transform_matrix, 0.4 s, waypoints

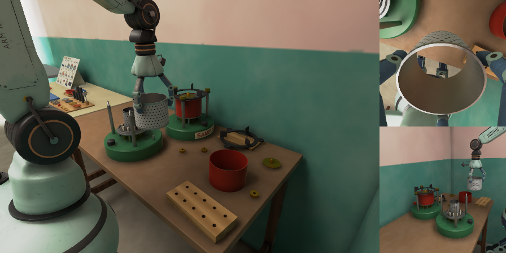R 264 -63 286, 0 0 -100, -41 -91 0, 104, tips 0 -62 147, 51 29 147, -51 29 147. Base. Camera -246 -485 506, 79 44 -43, 48 -88 -2
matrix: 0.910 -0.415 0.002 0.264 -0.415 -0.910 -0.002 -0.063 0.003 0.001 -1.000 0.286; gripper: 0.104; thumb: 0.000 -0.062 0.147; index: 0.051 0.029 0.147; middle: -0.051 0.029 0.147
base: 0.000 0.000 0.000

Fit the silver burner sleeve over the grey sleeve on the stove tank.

matrix: 0.904 -0.427 0.000 0.307 -0.427 -0.904 -0.003 0.015 0.001 0.003 -1.000 0.316; gripper: 0.089; thumb: 0.000 -0.048 0.147; index: 0.030 0.017 0.145; middle: -0.030 0.018 0.145
